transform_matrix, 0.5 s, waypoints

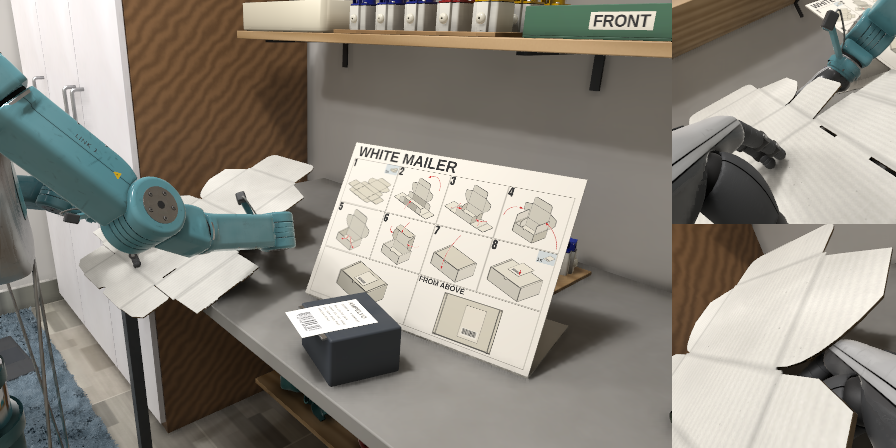R 538 -63 828, -34 82 -46, 94 34 -8, 0, tips 14 39 124, 22 48 125, 4 49 125. L 390 6 826, 36 -34 -87, -89 15 -43, 96, tips 16 10 123, 21 -102 125, 4 -102 125. Base. Camera -27 -1069 1269, 61 72 -33, 77 -64 2
right matrix: -0.088 0.937 -0.337 0.538 0.464 0.338 0.819 -0.063 0.881 -0.084 -0.465 0.828; gripper: 0.000; thumb: 0.014 0.039 0.124; index: 0.022 0.048 0.125; middle: 0.004 0.049 0.125
left matrix: -0.275 -0.892 0.358 0.390 -0.927 0.148 -0.344 0.006 0.254 -0.426 -0.868 0.826; gripper: 0.096; thumb: 0.016 0.010 0.123; index: 0.021 -0.102 0.125; middle: 0.004 -0.102 0.125
base: 0.000 0.000 0.000

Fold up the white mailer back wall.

right matrix: -0.105 0.916 -0.388 0.540 0.478 0.389 0.788 -0.061 0.872 -0.102 -0.478 0.834; thumb: 0.015 0.042 0.123; index: 0.021 0.050 0.125; middle: 0.005 0.049 0.124
left matrix: -0.185 -0.979 0.089 0.399 -0.931 0.145 -0.336 0.007 0.316 -0.145 -0.938 0.813; gripper: 0.091; thumb: 0.012 0.005 0.125; index: 0.021 -0.101 0.125; middle: 0.004 -0.101 0.126
